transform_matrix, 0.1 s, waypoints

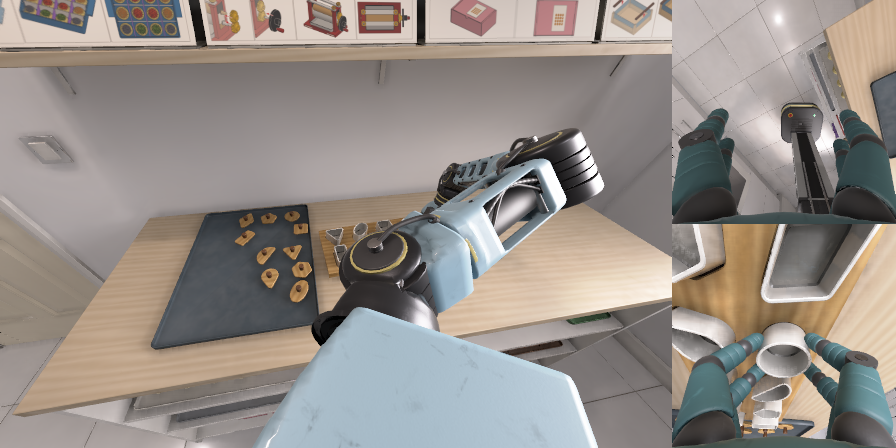R -13 -661 50, 19 18 -97, -69 73 0, 40, tips 19 -28 131, 19 28 131, -19 28 131, -19 -29 131. L 545 190 312, 0 0 -100, 0 -100 0, 112, tips 19 66 131, 19 -66 131, -19 -66 131, -19 66 131. Base. Head -70 42. Camera 80 -81 579, 25 -70 -67, -94 -34 0
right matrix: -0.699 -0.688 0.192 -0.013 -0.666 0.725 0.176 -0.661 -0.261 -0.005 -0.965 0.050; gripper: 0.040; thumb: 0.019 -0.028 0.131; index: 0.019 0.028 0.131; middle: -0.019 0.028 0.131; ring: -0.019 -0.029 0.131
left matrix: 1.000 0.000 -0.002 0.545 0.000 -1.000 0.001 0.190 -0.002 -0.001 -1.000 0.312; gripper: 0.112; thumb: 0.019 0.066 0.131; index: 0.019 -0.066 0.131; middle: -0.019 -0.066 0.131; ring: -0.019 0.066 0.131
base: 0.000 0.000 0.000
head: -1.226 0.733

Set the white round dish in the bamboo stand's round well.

right matrix: -0.700 -0.688 0.191 -0.013 -0.666 0.725 0.174 -0.661 -0.258 -0.005 -0.966 0.043; gripper: 0.026; thumb: 0.019 -0.017 0.128; index: 0.019 0.011 0.126; middle: -0.019 0.011 0.126; ring: -0.019 -0.011 0.126
left matrix: 1.000 0.001 -0.001 0.545 0.001 -1.000 0.000 0.190 -0.001 0.000 -1.000 0.312
head: -1.211 0.734
